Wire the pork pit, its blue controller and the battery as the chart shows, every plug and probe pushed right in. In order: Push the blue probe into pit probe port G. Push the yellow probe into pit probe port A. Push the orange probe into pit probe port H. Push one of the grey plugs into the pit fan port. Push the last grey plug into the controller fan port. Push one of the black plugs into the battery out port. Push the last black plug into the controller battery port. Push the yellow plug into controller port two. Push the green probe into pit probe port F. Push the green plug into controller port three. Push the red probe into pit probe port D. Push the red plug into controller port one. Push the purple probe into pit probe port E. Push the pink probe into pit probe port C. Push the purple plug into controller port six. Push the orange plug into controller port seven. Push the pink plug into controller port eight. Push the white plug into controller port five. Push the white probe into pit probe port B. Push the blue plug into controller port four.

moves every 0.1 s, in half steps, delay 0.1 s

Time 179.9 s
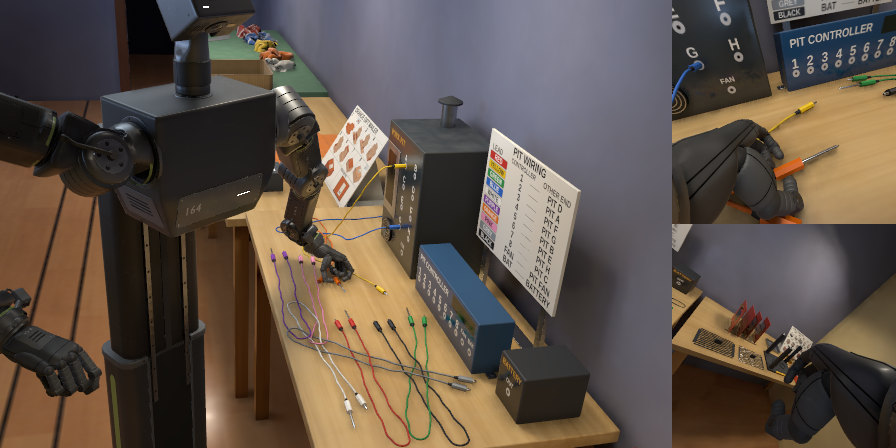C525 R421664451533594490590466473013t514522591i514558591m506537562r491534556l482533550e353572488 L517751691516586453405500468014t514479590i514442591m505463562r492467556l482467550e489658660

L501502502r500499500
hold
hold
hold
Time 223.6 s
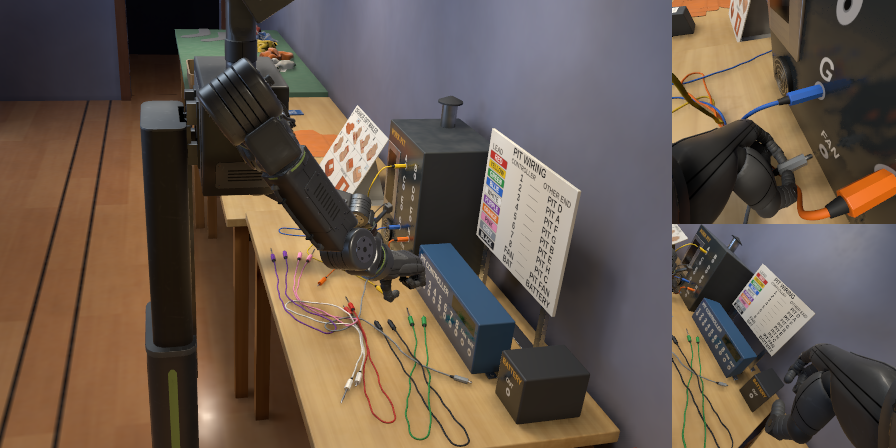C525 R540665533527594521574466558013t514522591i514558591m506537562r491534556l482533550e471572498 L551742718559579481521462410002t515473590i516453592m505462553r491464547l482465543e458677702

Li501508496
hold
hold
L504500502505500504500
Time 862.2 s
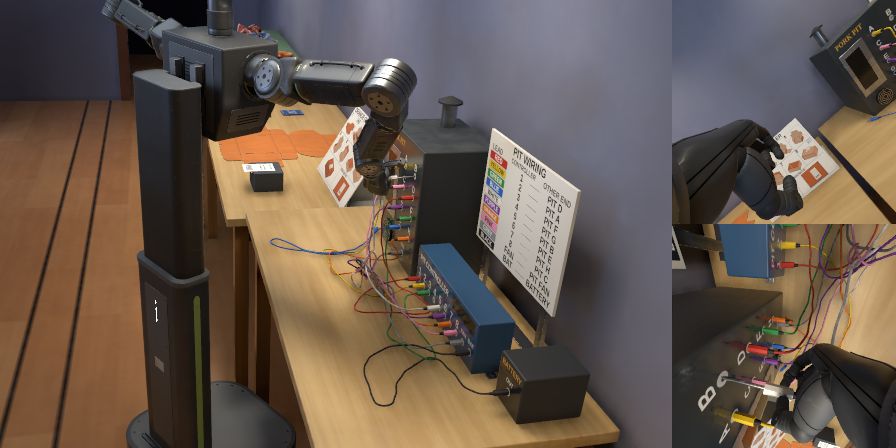C525 R547679711541508591491599496002t512528590i516547591m505538553r491536547l481535543e534596626 L448662822533594508408534479013t514478590i514442592m505463562r492466555l482467550e349592803

Rt505517491
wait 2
R496498498
R491498496
R486498497
R486500497
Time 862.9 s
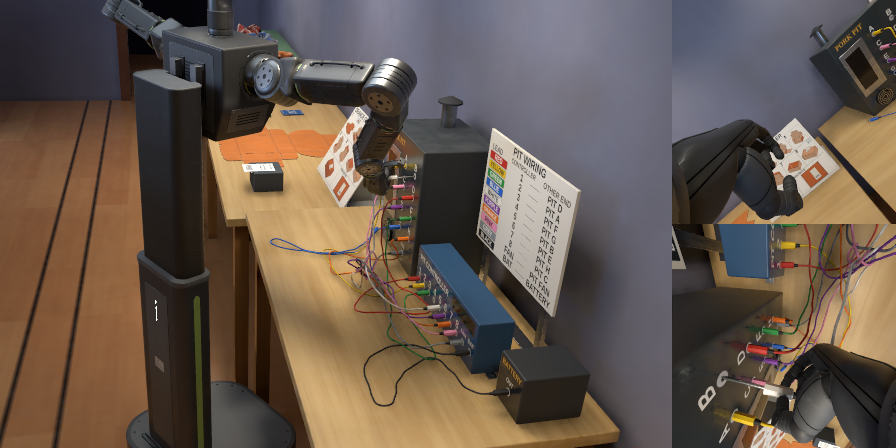C525 R547679711541508591491599496002t512528590i516547591m505538553r491536547l481535543e534596626 L448662822533594508408534479013t514478590i514442592m505463562r492466555l482467550e349592803

R489500497
hold
R495498499t505516492i503486491
Rt505517491i503484490
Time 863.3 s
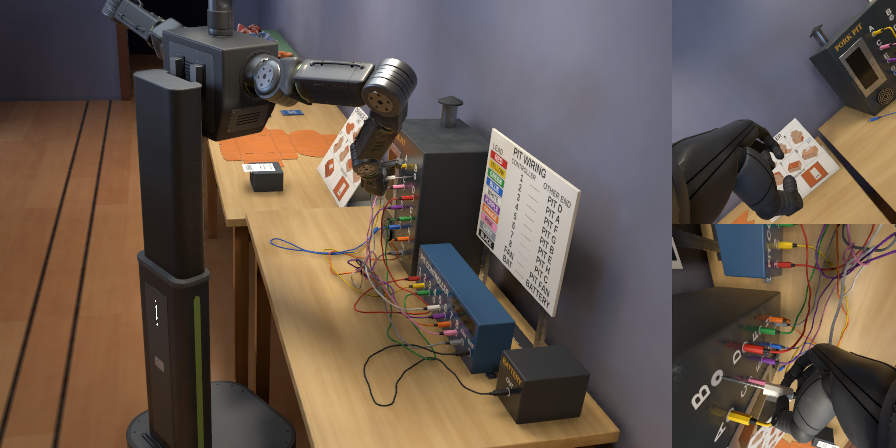C525 R546679711541508591491599496002t512528590i516547591m505538553r491536547l481535543e534596626 L448662822533594508408534479013t514478590i514442592m505463562r492466555l482467550e349592803

hold
hold
hold
hold
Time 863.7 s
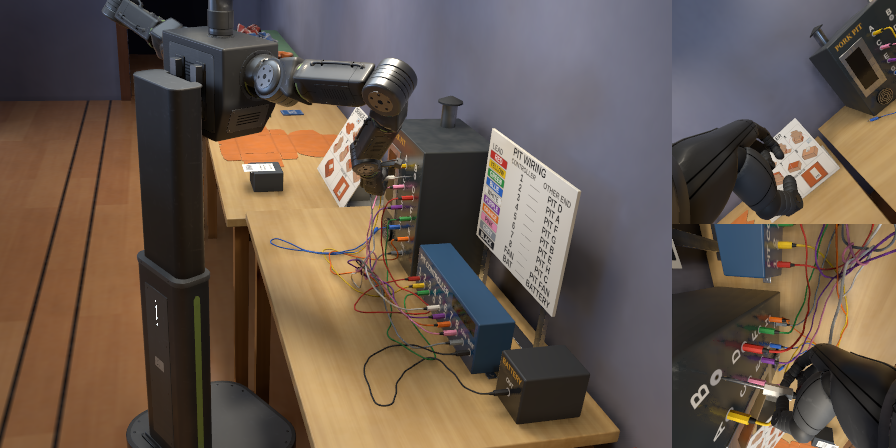C525 R545679711541508591490599496002t512528590i516547592m505538553r491536547l481535543e534596626 L448662822533594508408534479013t514478590i514442592m505463562r492466555l482467550e349592803

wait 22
R498498497501496502500
R500496496500492504500
R500496493500488504500
R502496492499484505500
R501494490500482507500
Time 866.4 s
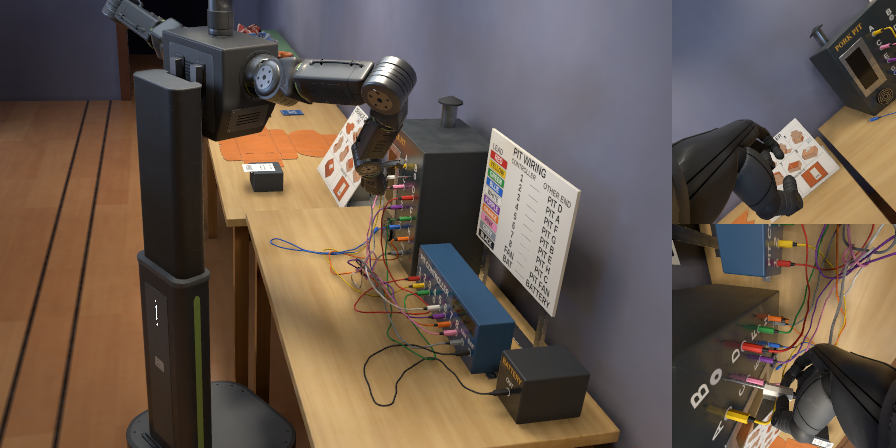C525 R545679710537508593489599496002t512528590i516547592m505538553r491536547l481535543e533594625 L448662822533594508408534479013t514478590i514442592m505463562r492466555l482467550e349592803

R501494490498480508500
R501494490498480508500
R501496490497482507500
R503496493499486505500
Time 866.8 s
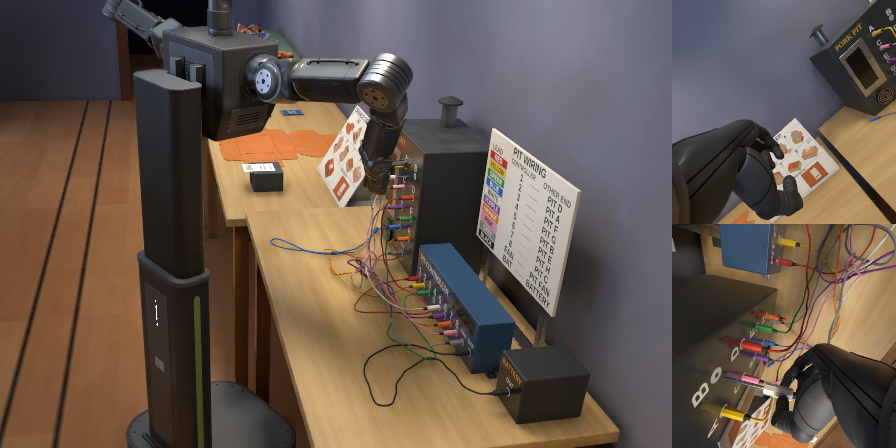C525 R545678709526511596485599493002t512528590i516547592m505538553r491536547l481535543e530594621 L448662822533594507408534479013t514478590i514442592m505463562r492466555l482467550e349592803

R507498496
R509498499499496503500
R509500499
R509500499
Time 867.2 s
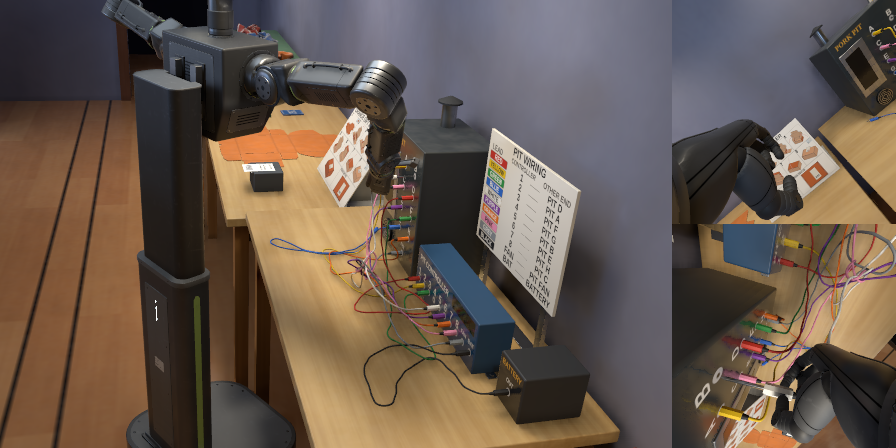C525 R547678709521512597483598492002t512528590i516547592m505538553r491536547l481535543e528596619 L448662822533594508408534479013t514478590i514442592m505463562r492466555l482467550e349592803

R507498500
hold
hold
Rt504513494i502488493
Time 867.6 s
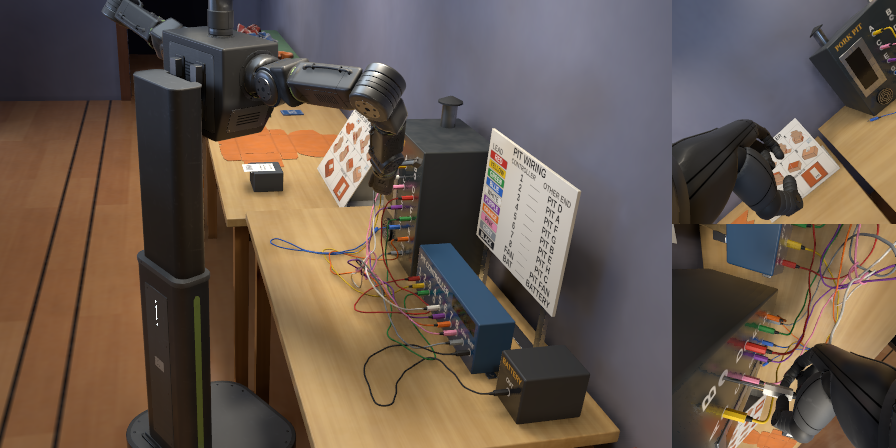C525 R548678709521512597483598491002t512528590i516547592m505538553r491536547l481535543e527597618 L448662822533594508408534479013t514478590i514442592m505463562r492466555l482467550e349592803

Rt503509496i501492496
hold
hold
hold
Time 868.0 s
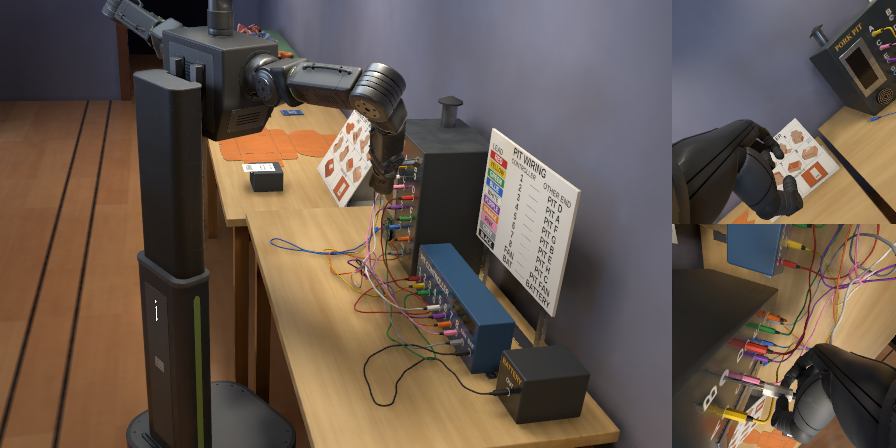C525 R548678709521512597483598491002t512528590i515547592m505538553r491536547l481535543e527597618 L448662822533594508408534479013t514478590i514442592m505463562r492466555l482467550e349592803

R502500499
R504498500500498500500
R510498501
R515498502
R515500502
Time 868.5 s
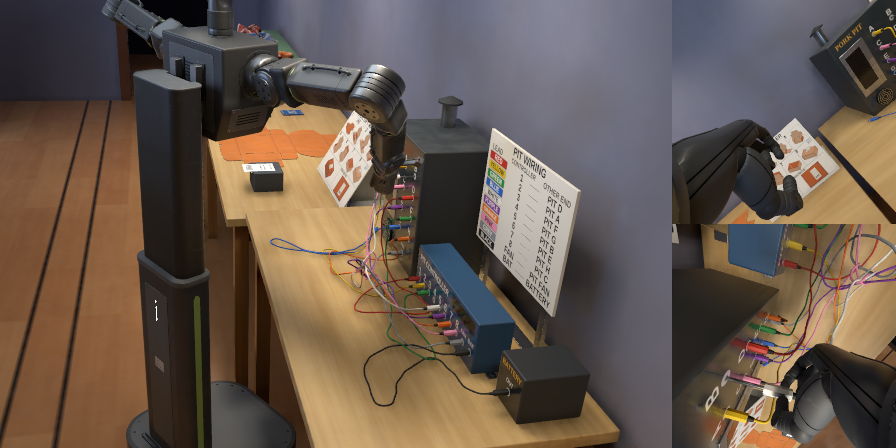C525 R549678709520512597483598491002t512528590i515547592m505538553r491536547l481535543e527598618 L448662822533594508408534479013t514478590i514442592m505463562r492466555l482467550e349592803

R513498502
R507498500
hold
hold
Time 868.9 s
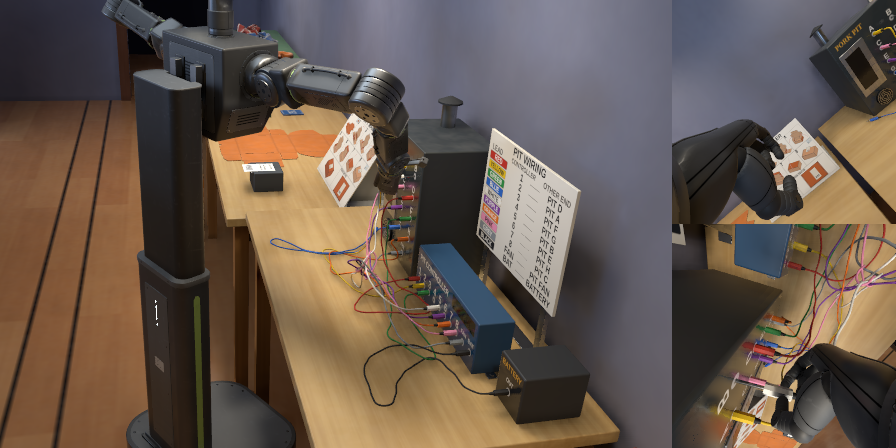C525 R551678710520512597483598491002t512528590i515547592m505538553r491536547l481535543e527599617 L448662822533594508408534479013t514478590i514442592m505463562r492466555l482467550e349592803

hold
R499500498
R520474506498502492500
R550426528493504476500
R521482508467502487500t504510496i502490495
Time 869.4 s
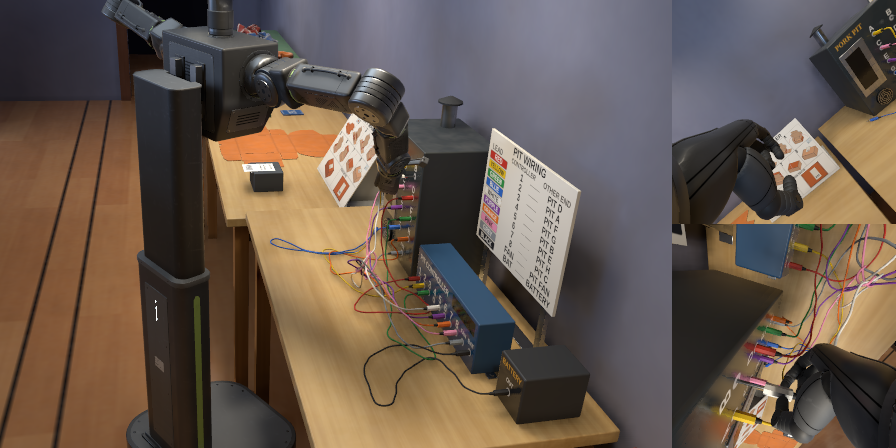C525 R553676710521513597484598490001t512530590i515550593m505538553r491536547l481535543e528594620 L448662822533594508408534479013t514478590i514442592m505463562r492466555l482467550e349592803

R491514505453496496500t502506497i504481489
R472536512t501504498i505471484
R498498504500500500500t501505498i503487492
Ri502490495
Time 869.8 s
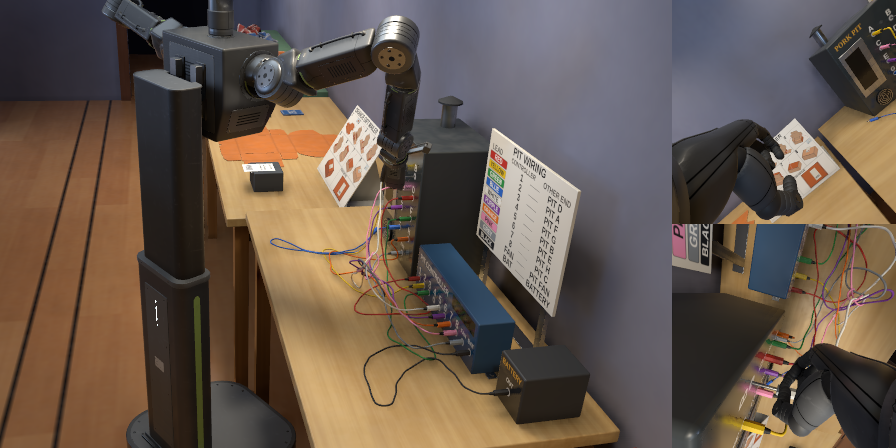C525 R554677709522531592489595471000t515534587i517542589m505538553r491536547l481535543e537575643 L448663822533594508408533479013t514478590i514442592m505463562r492466555l482467550e349592803

Rt502509497
Rt502510496i502490494
Rt502511495i502489493
Rt502509495i503490493
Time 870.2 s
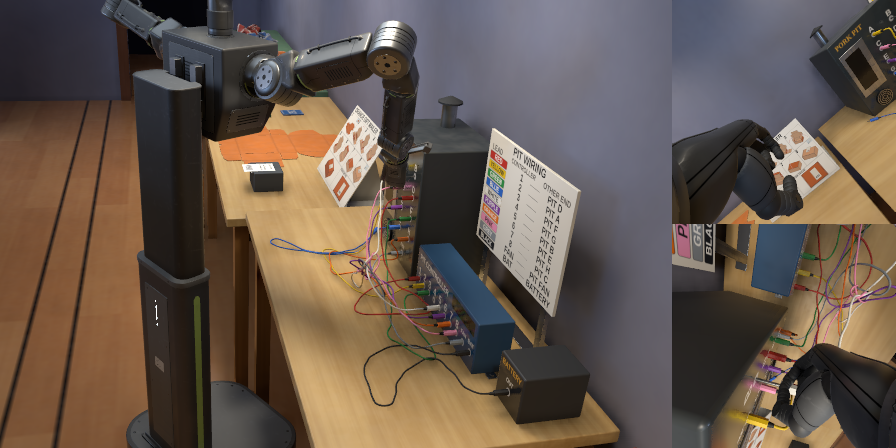C525 R556674709524523594490597479000t515535589i516542591m505538553r491536547l481535543e535579635 L448662821533594508408534479013t514478590i514442592m505463562r492466555l482467550e349592803

Rt501505497i502494496m500500498r500501499l500500499 L499500503
Rt501503498i502496497m500500499r500500499
Rt501499499i501502499m500501503r500498502l500500501
Rt500495501i500507501m500500507r500498505l501498504
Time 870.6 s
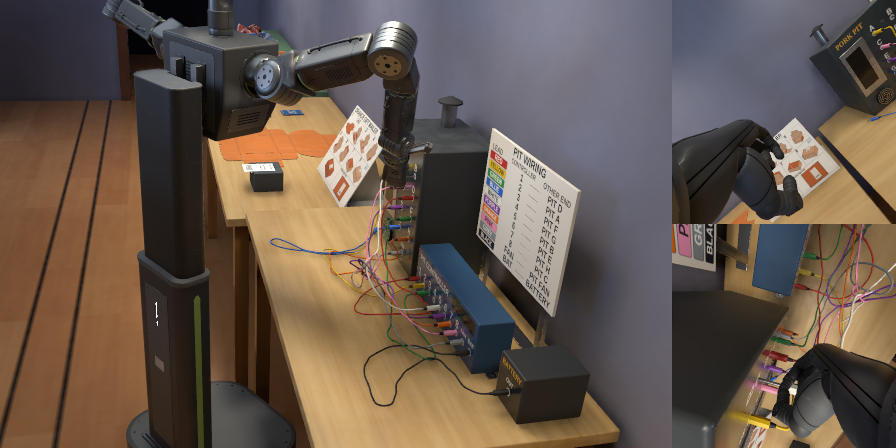C525 R556674709524523594490597479000t515534589i518542591m505538552r491537546l481535542e534579635 L448662822533594507408534479013t514478590i514442592m505463562r492466555l482467550e349591803

Rt499494502i497508501m500499509r500498505l501498507
Rr500499504
Rm500499504
R497500499t500496500i498506500r500500502
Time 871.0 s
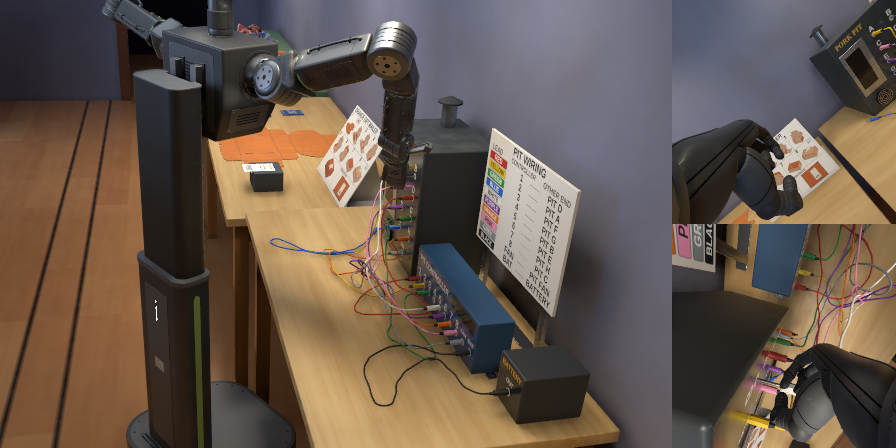C525 R556674709524523594490597479001t514529590i516549591m505537561r491534552l482533549e534579635 L448662822533594508408534479013t514478590i514442592m505463562r492466555l482467550e349592803

Ri498506501l500500501
R496500498t500498500r500500502
Rt500498500i498504501
Rt500496501i498507501
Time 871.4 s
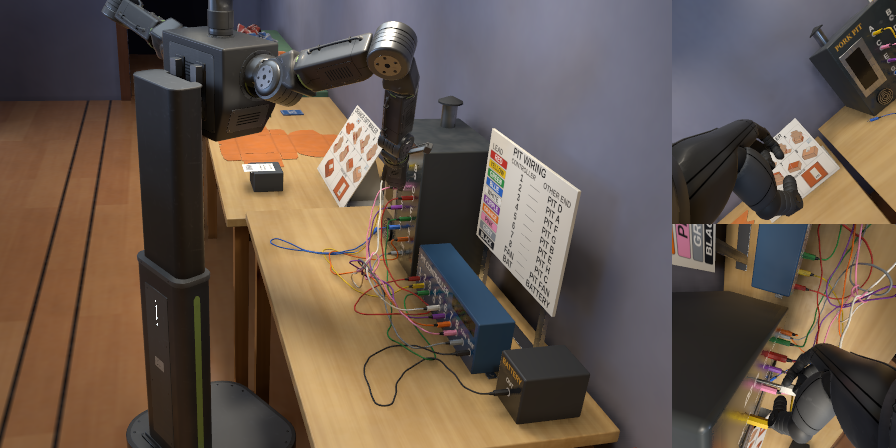C525 R556674709524523594490597479006t514526590i515553591m505536562r491534554l482533550e534579635 L448662822533594508408534479013t514478590i514442592m505463562r492466555l482467550e349591803

R496498500t500497500r500500501
hold
Rt500498500i498503500
R493498497
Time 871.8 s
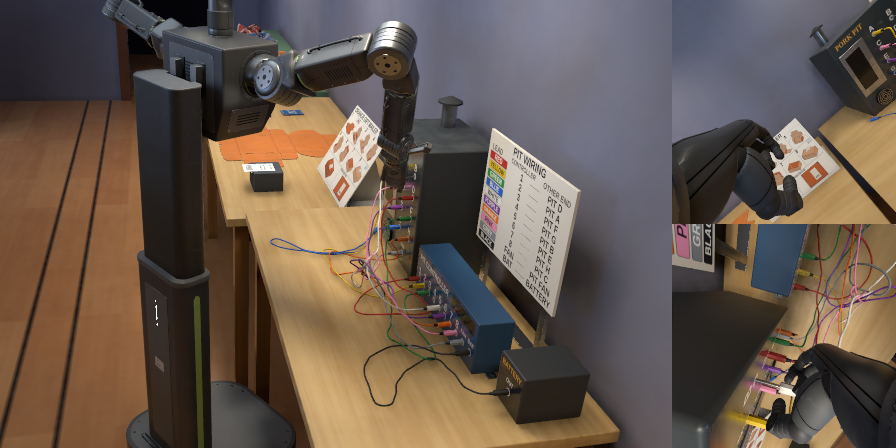C525 R556674709524523594489597479013t514523590i514559592m505536562r491534555l482533550e535578636 L448662822533594508408534479013t514478590i514442592m505463562r492466555l482467550e349592803

R487498494i499501500
R478498490i499499500
R471496487
R468498486i499498499
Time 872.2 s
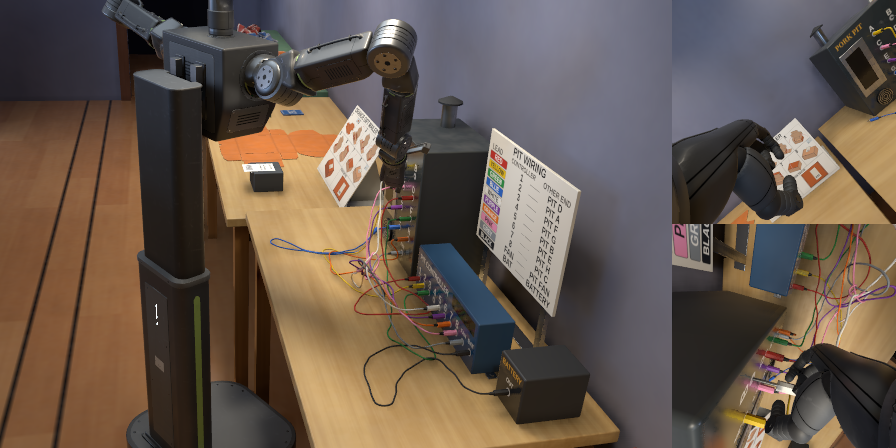C525 R554674708524523594490597479015t514521590i514561592m505536562r491534556l482533550e534577637 L448662822533594508408534479013t514478590i514442592m505463562r492466555l482467550e349591803

R474496488i500498500
R480498491i500498500
hold
hold
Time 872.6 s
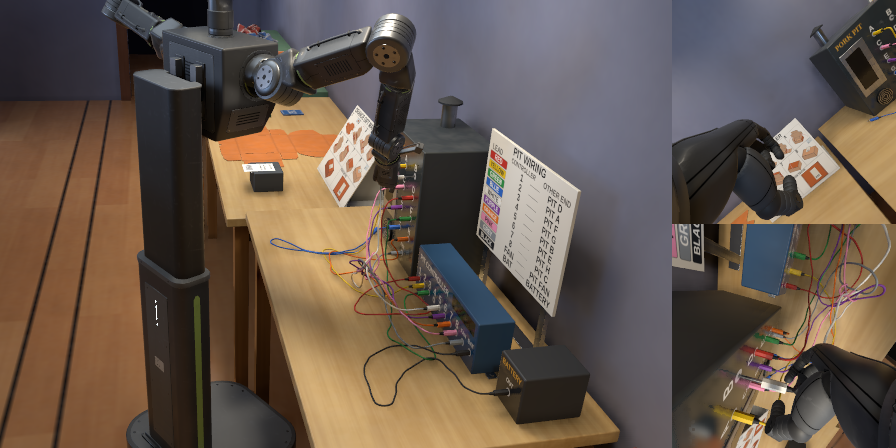C525 R550674706524523594490597479014t514521590i514558592m505536562r491534556l482533550e534575637 L448662822533594508408534479013t514478590i514442592m505463562r492466555l482467550e349591803

hold
hold
hold
R497504502500500496500
R494508506502498492500
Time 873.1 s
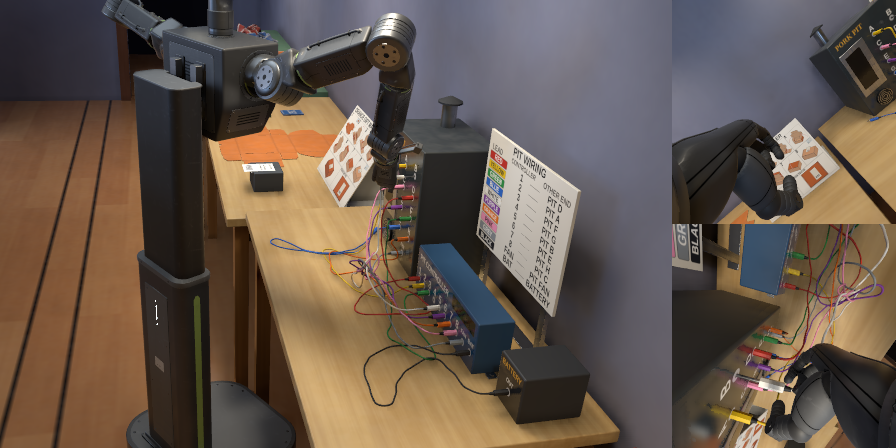C525 R550674706524523594490597479014t514521590i514558592m505536562r491534556l482533550e534575638 L448662822533594508408534479013t514478590i514442592m505463562r492466555l482467550e349591803

R488514512502496485500
R486518516505496481500
R485518514505496481500
R487516510504498484500
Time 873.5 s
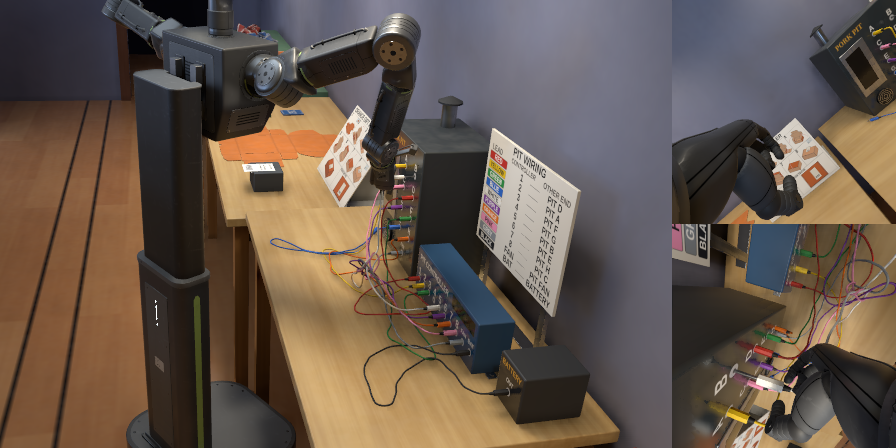C525 R548677709524519595499598481014t514521590i514558592m505536562r491534555l482533550e539576646 L448662822533594508408534479013t514478590i514442592m505463562r492466555l482467550e349592803

R491510505503498489500
hold
hold
Rt500502500i500497500
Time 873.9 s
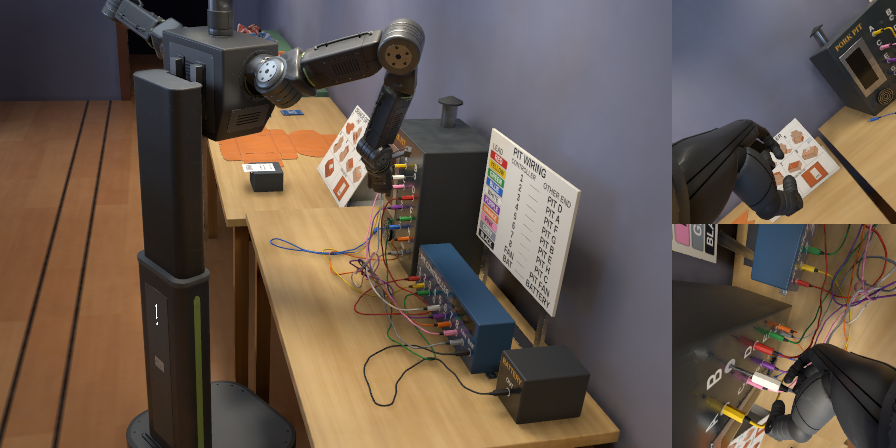C525 R547678710524517596504598482013t514521590i514558592m505536562r491534555l482533550e540579648 L448662822533594508408534479013t514478590i514442592m505463562r492466555l482467550e349591803

Rt501504500i501495500
Ri501495500
Rt500503500i500495500
Rt500502500i500495500
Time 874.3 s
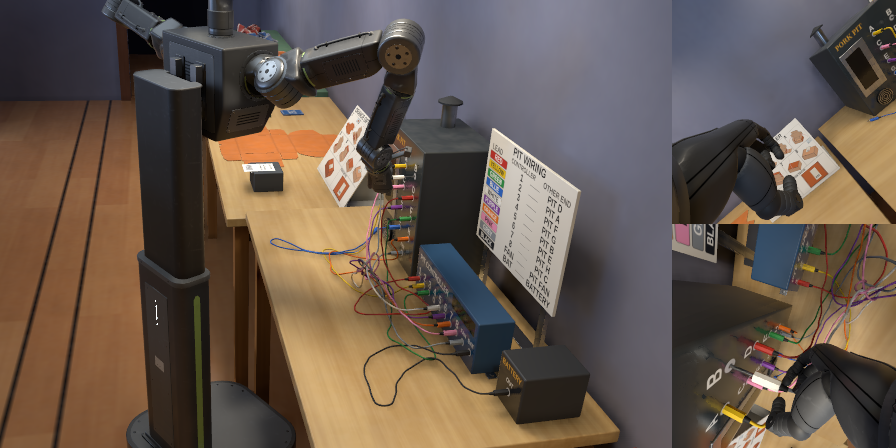C525 R547678710524517596504598482007t515525591i515552592m505536562r491534555l482533550e540579648 L448662822533594508408534479013t514478590i514442592m505463562r492466555l482467550e349591803

Rt500502500i501495500
Rt500502500i501495500
Rt500503500i500499500
Rt500503500i500500499
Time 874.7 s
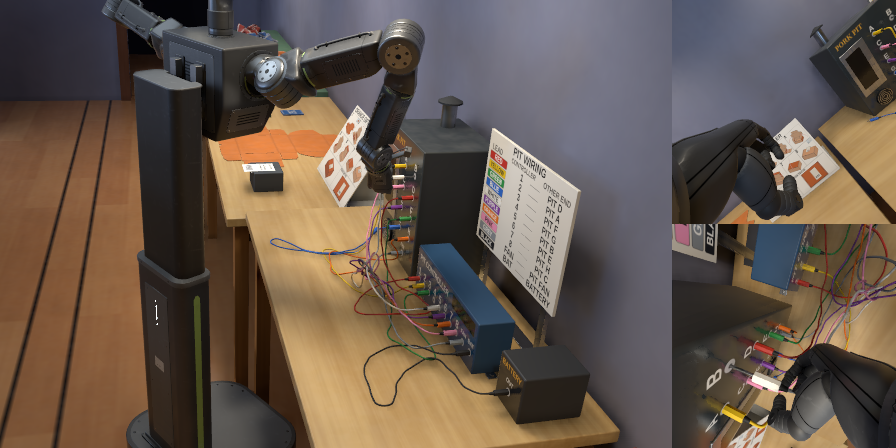C525 R547678710524517596504598482002t515528591i515549593m505536562r491534555l482533550e540579648 L448662822533594508408534479013t514478590i514442592m505463562r492466555l482467550e349591803

Rt500504500
Rt500504500
Rt500504500
Rt500504500
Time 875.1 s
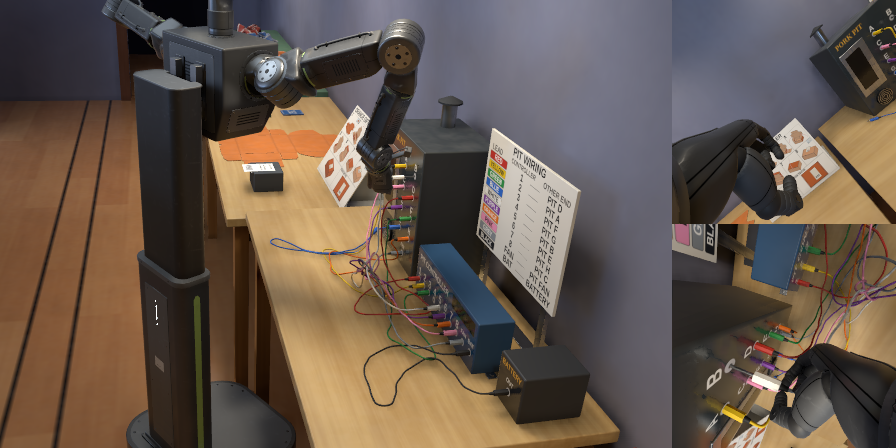C525 R547678710524517596504598482000t515532591i515549592m505536562r491534555l482533550e540579648 L448662822533594508408534479013t514478590i514442592m505463562r492466555l482467550e349591803

Rt500504500
Rt500501499i500497499
Rt501504497i501494498m500500499r500500498l501500499
Rt501506495i501492496m500500497l501500498
Rr500500497
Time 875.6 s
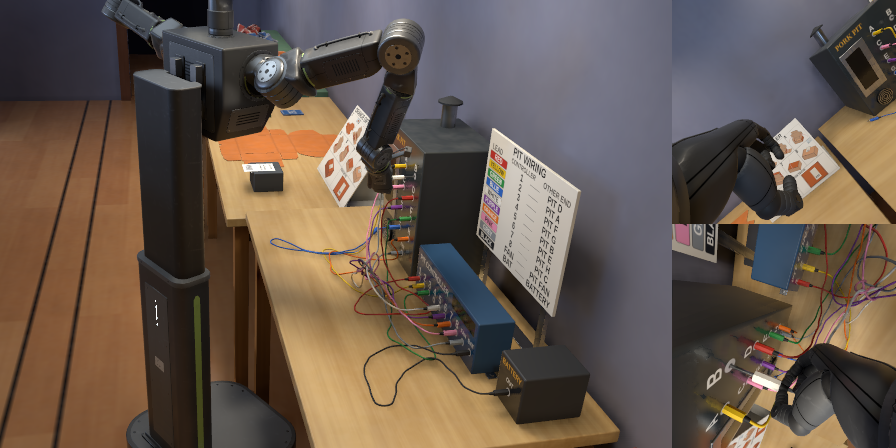C525 R547678710524517596504598482000t515534590i515548592m505536561r491534555l482533549e541579648 L448662822533594508408534479013t514478590i514442592m505463562r492466555l482467550e349591803

Rm500500497l501500498
Rt501506497m500500497r500500498l501500498
Rr500500498l500500498
Rm500500497r500500498l500500498
hold
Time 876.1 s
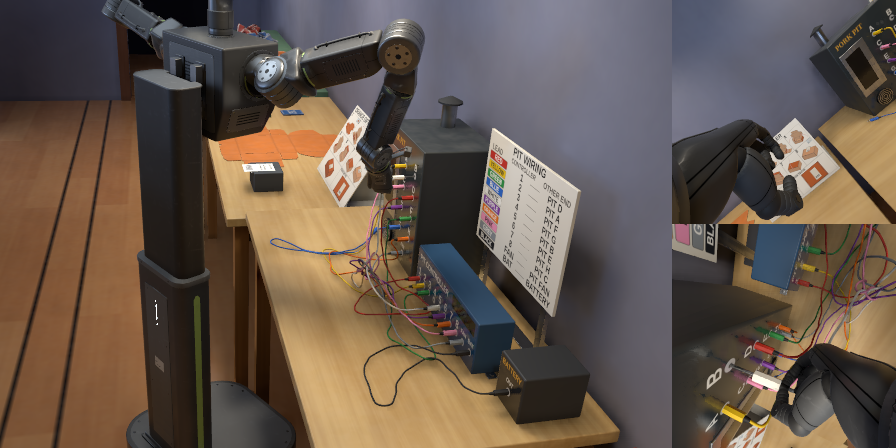C525 R547678710524517596504598482000t515534590i515547591m505536556r492534551l482533546e541579648 L448662822533594508408534479013t514478590i514442592m505463562r492466555l482467550e349591803

Rm500500498r500500498l500500498
hold
Rm500501498r500501498l500501498
hold
hold
Rr500501498l500501499
hold
R500500496
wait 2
Ri502493496r500501500
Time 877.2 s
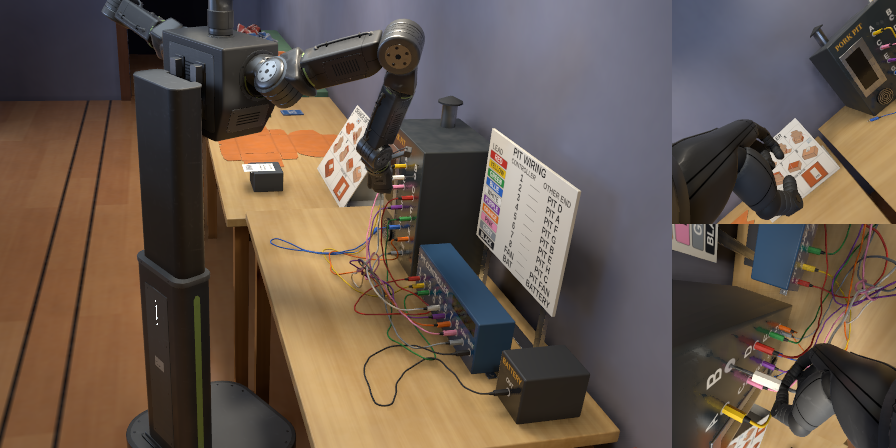C525 R547678710524517596504598482000t515534590i515547591m505537553r492536547l482535542e540579647 L448662822533594507408534479013t514478590i514442592m505463562r492466555l482467550e349591803

Rt501508496i502492496
hold
Ri500492495
R504498495492500498500t502513492i501488492
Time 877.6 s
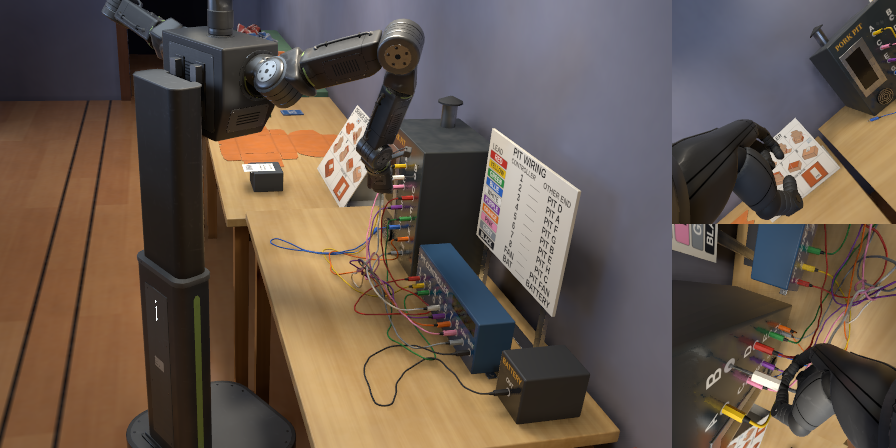C525 R547678710524517596504598482000t515534590i516547591m505537553r492536547l482535542e540579647 L448662822533594507408534479013t514478590i514442592m505463562r492466555l482467550e349591803

R510498497479500496500t502515490i502486490
R514500501467500492500
R518500503459502490500i503486491
R520500502
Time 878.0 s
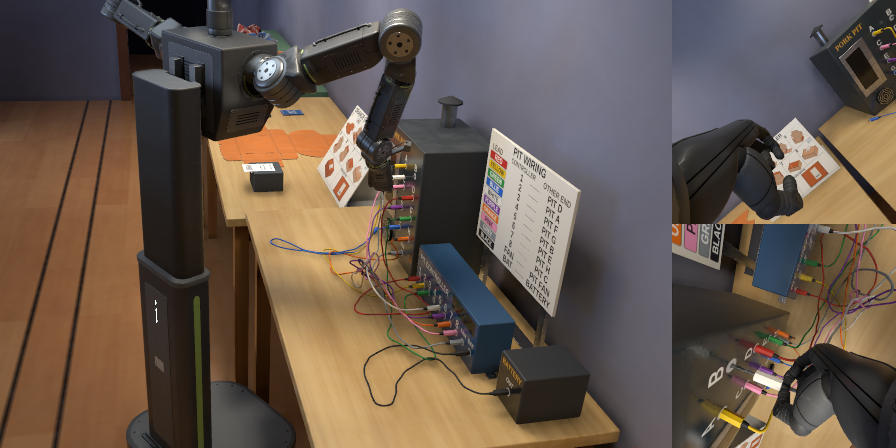C525 R548678711525530592507594467000t513536588i516544590m505537553r492536547l482535542e541572661 L447662822533594508408534479013t514478590i514442592m505463562r492466555l482467550e349592803

R520500497497502499500t504513492
R518502499522502505500
R518502496537500508500t504513492
R520500497543500509500
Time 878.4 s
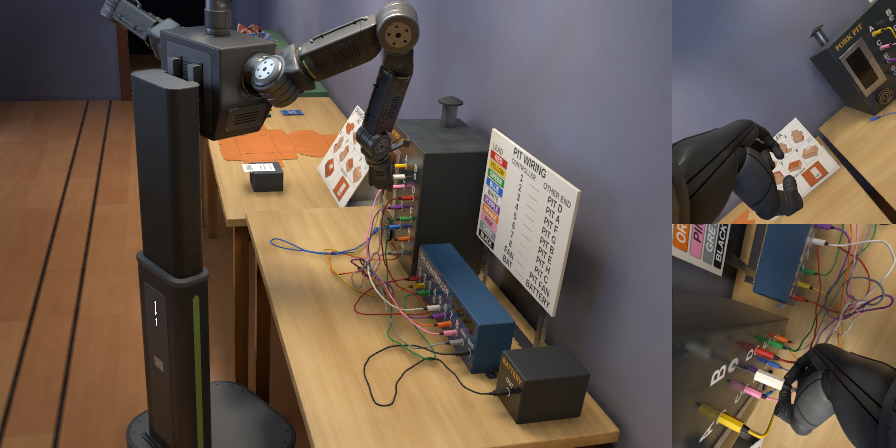C525 R548678711526527593506595471000t513537589i516544590m505537553r492536547l482535542e541574657 L447662822533594508408534479013t514478590i514442592m505463562r492466555l482467550e349592803

R519498500545500508500t504514491i503487491
R518500503544500506500
R519500505544500506500
R519500505536500506500
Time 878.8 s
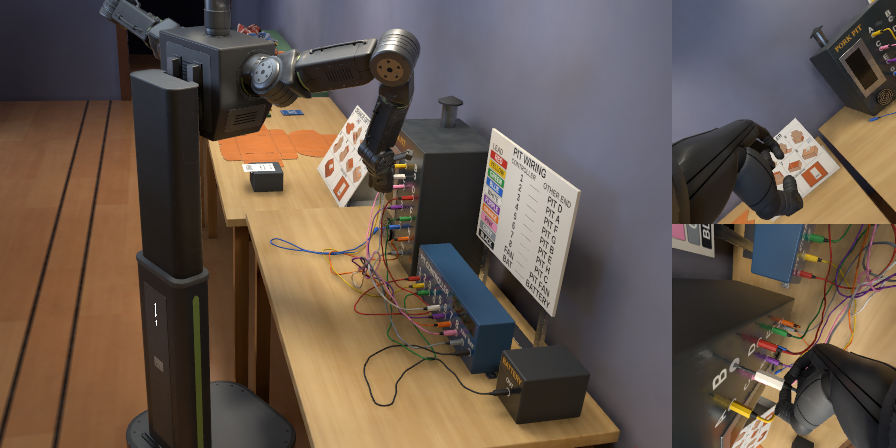C525 R548677711525505597501600494000t513537589i516545591m505537553r492536547l482535542e537587634 L447662822533594507408534479013t514478590i514442592m505463562r492466555l482467550e349592803

hold
hold
Ri503486491
hold
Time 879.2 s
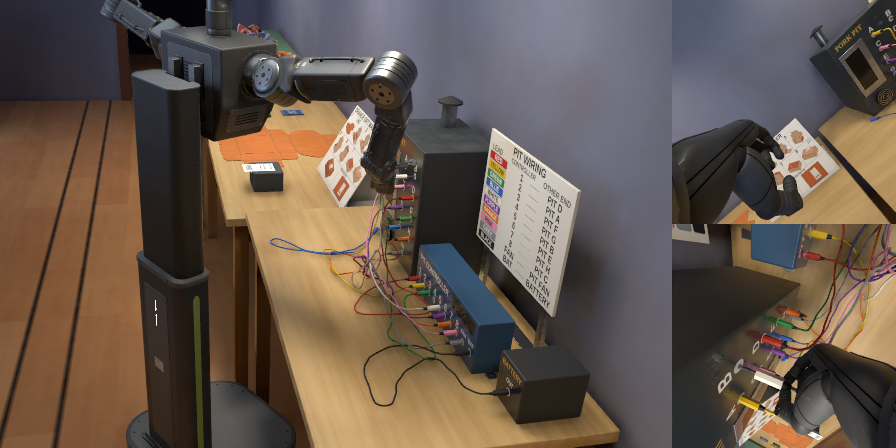C525 R550677712526497597499600504000t513537589i516545591m505537553r492536547l482535542e535593628 L447662822533594507408534479013t514478590i514442592m505463562r492466555l482467550e349592803

hold
R508500498499500498500
R512500500486500497500
R514502501473498493500
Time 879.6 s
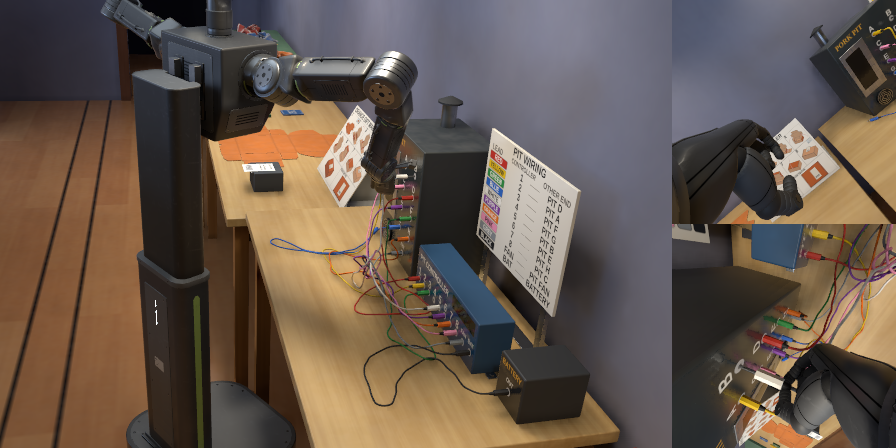C525 R550677712526498597499600502000t513537589i516544591m505537553r492536547l482535542e535592629 L447662822533594508408534479013t514478590i514442592m505463562r492466555l482467550e349592803

R515502502462498491500
R515502502455498488500
R516502504452500490500
R518504503451500488500
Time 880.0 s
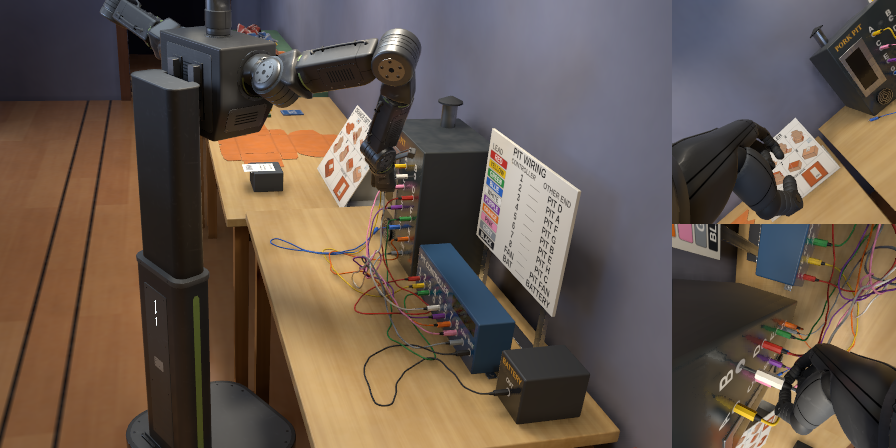C525 R550677712526519595505598479000t513537589i516544591m505537553r492536547l482535542e540579646 L447662822533594508408534479013t514478590i514442592m505463562r492466555l482467550e349592803

R518504503451500488500
R518502503456500489500
R518500503480500494500
R519500505509500499500
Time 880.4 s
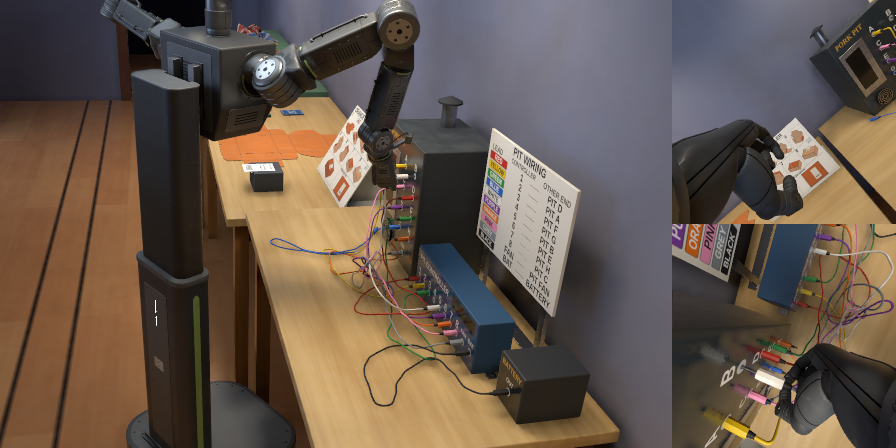C525 R551678712528539588509590457000t513537589i516544591m505537553r492536547l482535542e540569670 L447662822533594508408534479013t514478590i514442592m505463562r492466555l482467550e349592803

R520500502533500504500
R516498500542498507500
R510498497532498506500t504514490i503486490
Ri503486490
